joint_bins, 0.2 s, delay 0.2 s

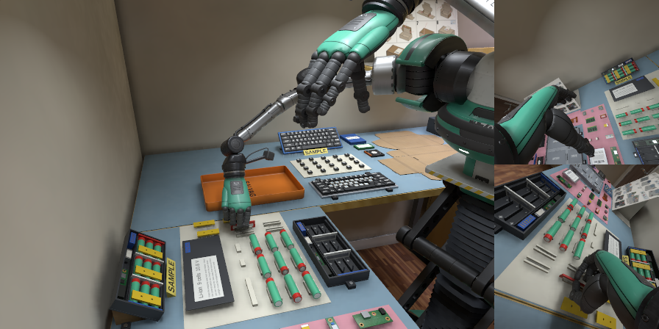R joints 83 56 -102 69 124 -54 -75, 535 -321 14, -3 -10 -99, 32 94 -11, 0, tips 17 37 107, 19 53 109, 6 44 74, -10 40 66, -21 39 59. L joints 97 13 -56 91 53 -110 60, 519 -9 408, 0 0 -100, -100 0 0, 96, tips 15 12 123, 21 -106 124, 4 -106 125, -13 -107 122, -28 -104 102. Torso joints 261. Base. Camera 833 347 531, -39 -82 -41, -90 44 -3

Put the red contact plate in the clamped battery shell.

136 135 129 140 122 124 138 0 128 131 127 128 125 126 128 128 127 128 128 127 128 128 126 128 128 128 128 128 128 128 255 128 128 128 128 128 128 128 128 128 128 128 128 128 128 128 128 128 128 128
